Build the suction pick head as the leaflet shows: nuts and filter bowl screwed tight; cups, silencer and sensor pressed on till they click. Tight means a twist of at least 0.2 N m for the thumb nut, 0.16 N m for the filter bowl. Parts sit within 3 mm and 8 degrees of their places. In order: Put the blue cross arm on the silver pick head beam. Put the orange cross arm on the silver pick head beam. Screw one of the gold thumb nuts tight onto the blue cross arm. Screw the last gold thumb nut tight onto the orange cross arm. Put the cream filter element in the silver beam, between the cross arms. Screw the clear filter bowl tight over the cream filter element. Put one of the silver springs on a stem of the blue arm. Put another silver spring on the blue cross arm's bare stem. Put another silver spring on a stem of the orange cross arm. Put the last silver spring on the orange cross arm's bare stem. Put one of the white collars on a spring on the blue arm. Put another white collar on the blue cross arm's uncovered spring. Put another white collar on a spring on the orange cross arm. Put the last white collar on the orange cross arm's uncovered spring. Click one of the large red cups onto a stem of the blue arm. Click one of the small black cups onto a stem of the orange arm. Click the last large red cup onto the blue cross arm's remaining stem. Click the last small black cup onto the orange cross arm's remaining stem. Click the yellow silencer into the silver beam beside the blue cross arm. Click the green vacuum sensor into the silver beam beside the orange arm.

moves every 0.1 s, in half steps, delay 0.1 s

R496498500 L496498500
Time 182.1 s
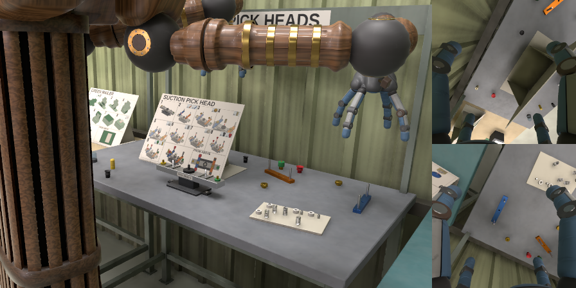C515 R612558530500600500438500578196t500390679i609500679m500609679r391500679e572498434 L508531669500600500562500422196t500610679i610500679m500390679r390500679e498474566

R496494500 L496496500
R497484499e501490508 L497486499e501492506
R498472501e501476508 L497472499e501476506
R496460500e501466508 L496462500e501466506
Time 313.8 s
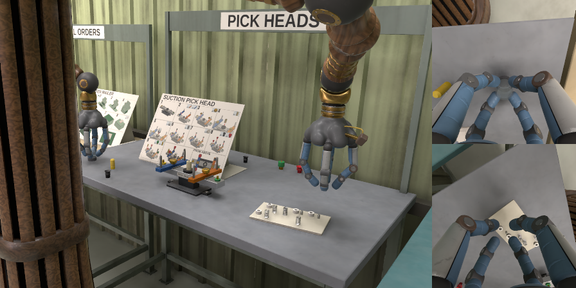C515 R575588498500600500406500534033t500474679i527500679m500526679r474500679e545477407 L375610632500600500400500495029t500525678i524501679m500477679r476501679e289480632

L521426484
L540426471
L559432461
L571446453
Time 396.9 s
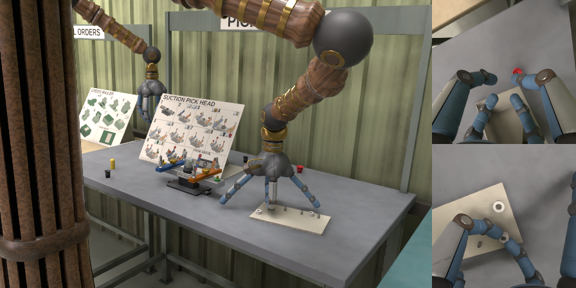C515 R542619526500600500504500600013t500484663i639500663m499516662r361500663e558493438 L427588693500600500530500596042t500531679i531500678m500470679r470500679e346459661

R492432501i492500505r508500505e513458499
R479422507500498500500i492500505r508500505
R463416514498496501500i492500505r508500505
R444422523498494501500i493500504r507500504
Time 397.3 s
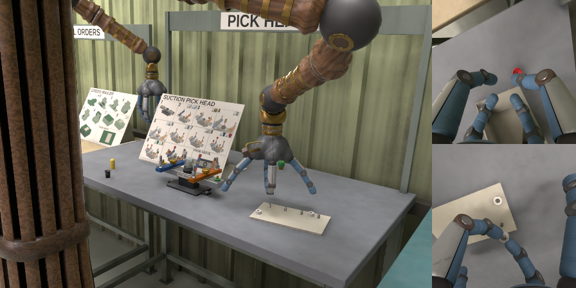C515 R539604528501600500503500600013t500484663i629500669m500516663r370500669e560484437 L427588693500600500530500596042t500531679i531500678m500470679r470500679e346459661

R429436532500490500500i494500504r506500504
R418452537500488500500i495500503m500495498r506500503e518500560
R410464540499488503500e518510575
R406476540499490503500e513524584
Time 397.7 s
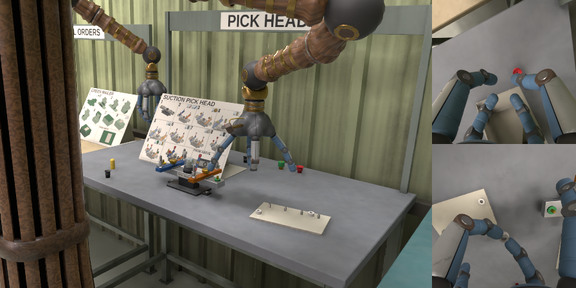C515 R523590535501600500495500600013t500484663i623500674m500516663r377500673e564483448 L427588693500600500530500596042t500531679i531500678m500470679r470500679e346459661

R404486540500490500500e509534590
R403492543500488500500
R402496541501486502500
R404498540501488502500
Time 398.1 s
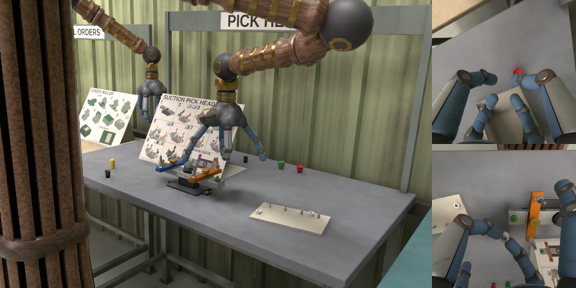C515 R502588545500600500486500599013t500484663i622500674m500516663r379500674e565492469 L427589693500600500530500596042t500531679i531500678m500470679r470500679e346459661

R404500540500488500500
R404500540500488500500e479540615
R404500540501488502500
R406502540501488502500
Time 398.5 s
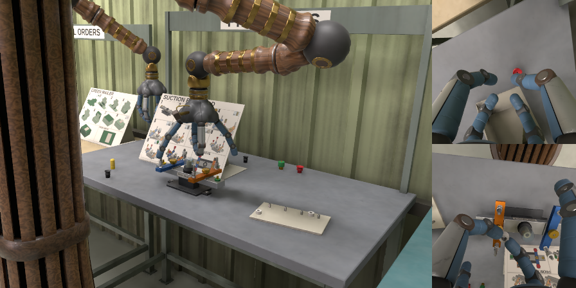C515 R481588554500600500477500597013t500484663i622500674m500516663r379500674e560502493 L427588693500600500530500596042t500531679i531500678m500470679r470500679e346459661

R408504539501488502500
R413504536502488499500
R422506532502490499500e455526586
R443512523501494502500e466516561
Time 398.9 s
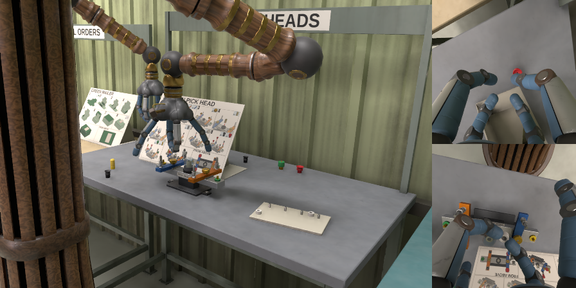C515 R461589563500600500468501595013t500484663i622500674m500516663r379500674e550510515 L427589693500600500530500596042t500531679i531500678m500470679r470500679e346459661

R466518513501496502500e478516529
R486518504
hold
hold
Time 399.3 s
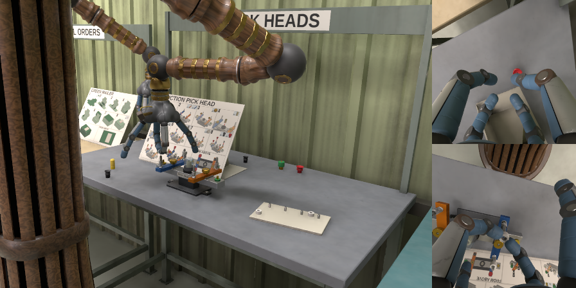C515 R454592567500600499466501594013t500484663i622500674m500516663r379500674e546513520 L427589693500600500530500596042t500531679i531500678m500470679r470500679e346459661

R499498498
hold
R499502498
R501506497
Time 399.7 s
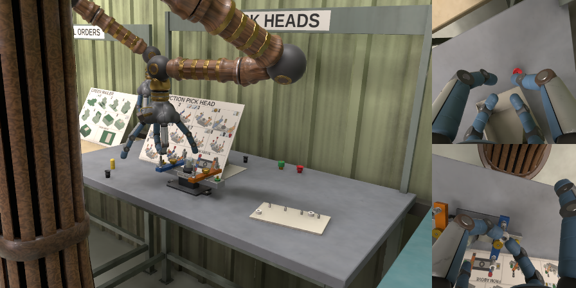C515 R454592567500600500466500594013t500484663i622500674m500516663r379500674e546513520 L427589693500600500530500596042t500531679i531500678m500470679r470500679e346459661

R501508497
R501508497
R500514496
R500520496
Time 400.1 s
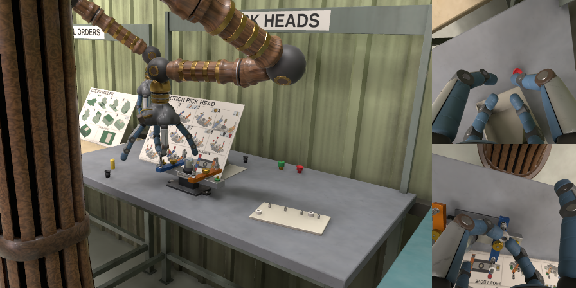C515 R454594567500600500466500594013t500484663i622500674m500516663r379500674e546514519 L427589693500600500530500596042t500531679i531500678m500470679r470500679e346459661

R501522497
R501516497
R499508498
Rt500503497i499500500m499495496
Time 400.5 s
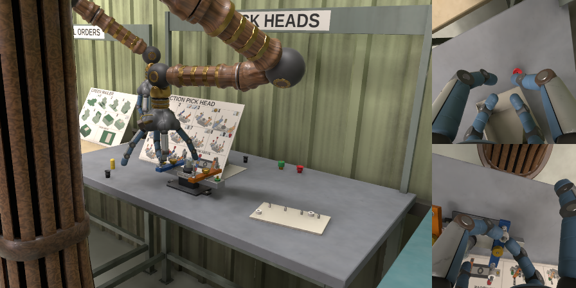C515 R454599567500600500466500594013t500484663i622500674m500516663r379500674e545515518 L427589693500600500530500596042t500531679i531500678m500470679r470500679e346459661

hold
hold
R501500497
Rt500502499m500498499
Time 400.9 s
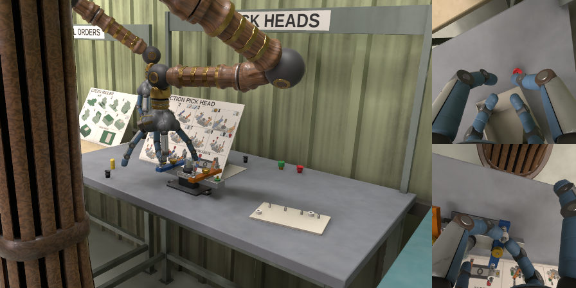C515 R454599567500600500466500594012t500484662i621500674m499516663r379500674e545515518 L427589693500600500530500596042t500531679i531500678m500470679r470500679e346459661

R501498497t500500501m500500501
Rt500499500m500501500
Rt500498500m500502500
R499490498t500497499m500502499
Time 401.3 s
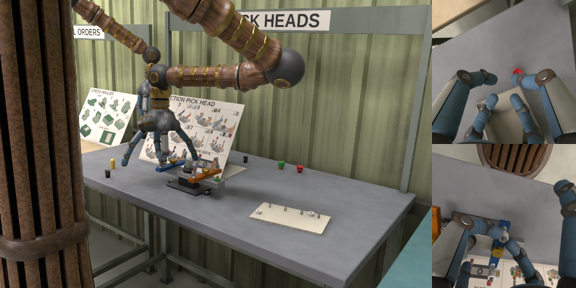C515 R454599567500600500466500594015t500483663i621500674m499517664r379500674e545515518 L427589693500600500530500596042t500531679i531500678m500470679r470500679e346459661

R498474496t500497500m500503500
R512466488t500496500i510500494m501505500r490500494
R535468476i515500491r483500490
R555476462i516500490r481500488e543460450
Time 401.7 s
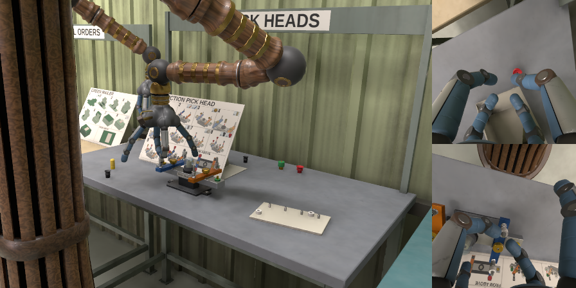C515 R456593566500600500466500594022t500479663i625500672m499520663r375500672e549512515 L427589693500600500530500596042t500531679i531500678m500470679r470500679e346459661

R569488449i512500492r485500490
R579494445500498500500i510500493r491500493
R582496444i508500494r494500495
R582496444i506500495
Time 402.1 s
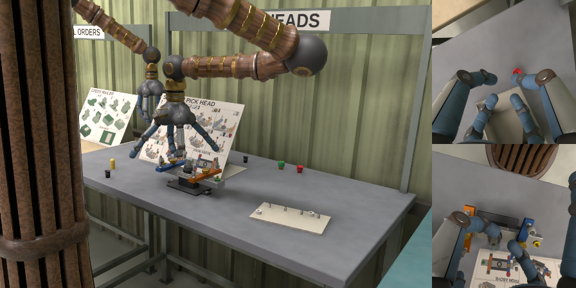C515 R472591555500600500465499594026t500478663i641500661m500522663r357500660e559502496 L427588693500600500530500596042t500531679i531500678m500470679r470500679e346459661

R582498444e534444404
R582500444i502500498e528440405
R582498444
R582498444
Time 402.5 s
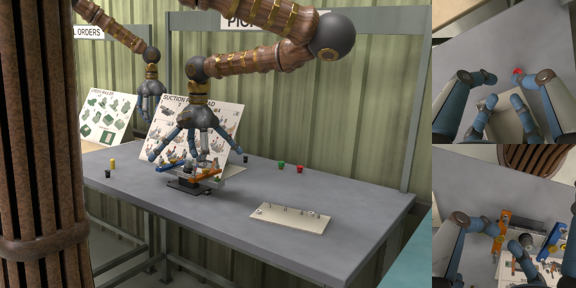C515 R490591543500600500465500594026t500478663i645500658m500522663r355500658e566489473 L427588693500600500530500596042t500531679i531500678m500470679r470500679e346459661

R582502444499498498500
R582506444
R580508445
R579514445e493448426
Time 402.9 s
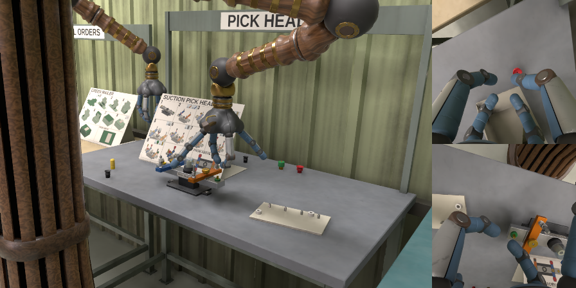C515 R509591531500600500464500593026t500478663i646500657m500522663r355500658e566477452 L427588693500600500530500596042t500531679i531500678m500470679r470500679e346459661

R578522448500500500500e490456439
R574534450e488472448
R567546455
R552556464
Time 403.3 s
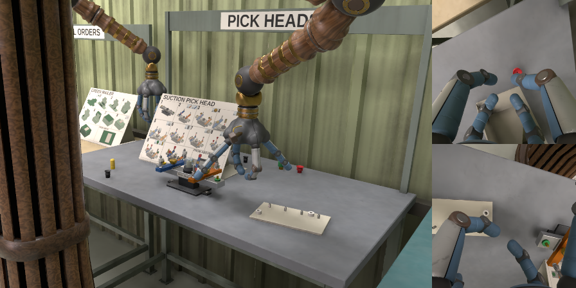C515 R526598519500600500464500593026t500478663i646500657m500522663r355500658e563471439 L427588693500600500529500596042t500531679i531500678m500470679r470500679e346459661

R533560476e492534486
R517554488e484560479
R506542493e481562478
R500528496
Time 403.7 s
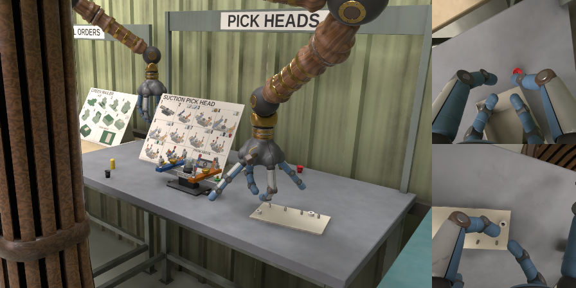C515 R533611515499600500464500593026t500478663i646500657m500522663r355500658e559481433 L427589693500600500530500596042t500531679i531500678m500470679r470500679e346459661

hold
hold
hold
hold
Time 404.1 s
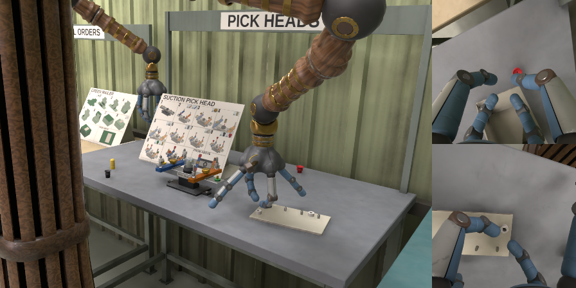C515 R533613514500600500464500593026t500478663i646500657m500522663r355500658e559482433 L427588693500600500530500596042t500531679i531500678m500470679r470500679e346459661

R498512501
R498526501
R498528501
R499522498
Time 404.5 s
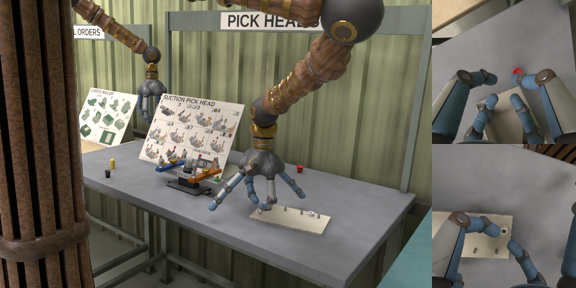C515 R533617515500600500464500593026t500478663i646500657m500522663r355500658e559486434 L427588693500600500530500596042t500531679i531500678m500470679r470500679e346459661

R499516498
R497512499
hold
hold
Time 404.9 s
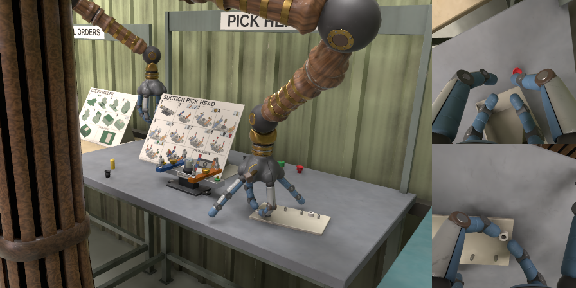C515 R533621515500600500464500593026t500478663i646500657m500522663r355500658e558488435 L427588693500600500530500596042t500531679i531500678m500470679r470500679e346459661

hold
Rt500505500m500495500
R499500498
Rt500505500m500494499
Rt500505500m500494499
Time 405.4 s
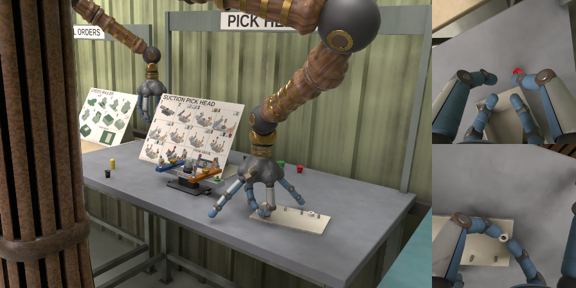C515 R533621515500600500464500593018t500482663i646500657m500519663r355500658e558488435 L427588693500600500530500596042t500531679i531500678m500470679r470500679e346459661

Rt500505500m500495500
Rt500500499m500499499
Rt500502497i496500504m500496496r504500503
Ri492500506m500495495r508500506
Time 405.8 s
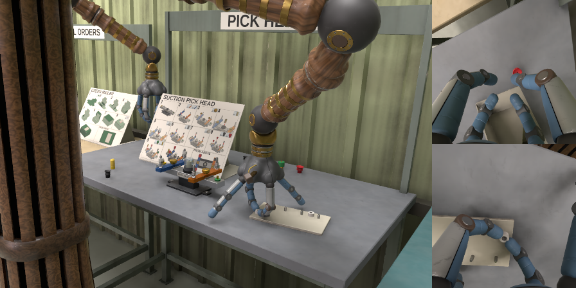C515 R533621515500600500464500593014t500483663i646500657m500517664r355500658e558488435 L427588693500600500530500596042t500531679i531500678m500470679r470500679e346459661

R499488498t500504498m500494496r508500506
R499468498i492500506r508500506
R498448501i492500506m500495498r508500506
R493432503i492500505r508500505
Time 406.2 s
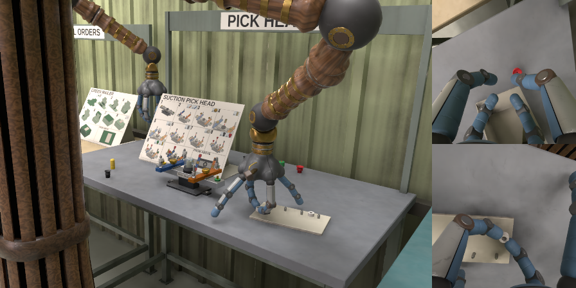C515 R533616515500600500464500593013t500484663i637500664m500516662r364500665e559484433 L427588693500600500530500596042t500531679i531500678m500470679r470500679e346459661

R488420512i492500505r508500505
R482410523i492500505r508500505
R473414543500498500500
R463428560i494500504r506500504e526474563
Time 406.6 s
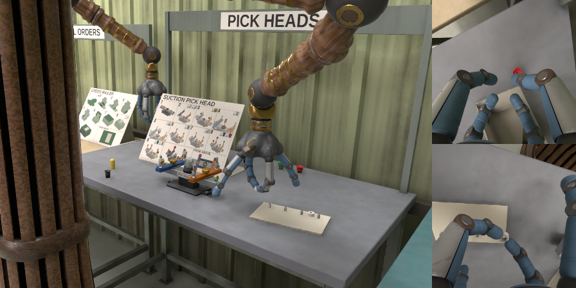C515 R531598519501600500464500593013t500484663i627500671m500516663r373500671e561473436 L427588693500600500530500596042t500531679i531500678m500470679r470500679e346459661

R452448574i495500503r505500503
R445468583
R444484586
R442494587
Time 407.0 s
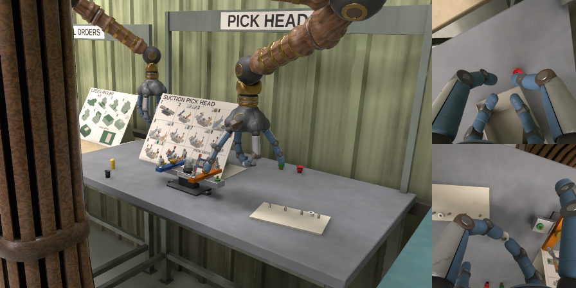C515 R520588536500600500463500593013t500484663i622500674m500516663r378500674e566477455 L427589693500600500530500596042t500531679i531500678m500470679r470500679e346459661

R442500587e507536615
R444502586500498500500
R448504580
R454506569
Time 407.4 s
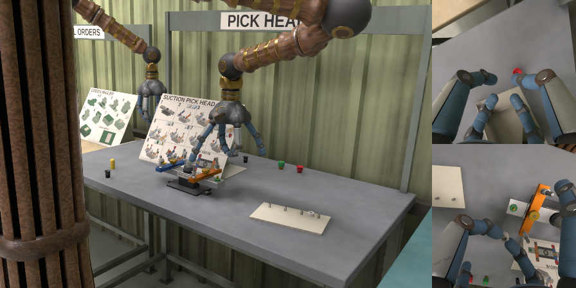C515 R508588556500600499463501593013t500484663i622500674m500516663r379500674e567485480 L427588693500600500530500596042t500531679i531500678m500470679r470500679e346459661

R464512551
R478520529
R490518513503500501500
R496508502
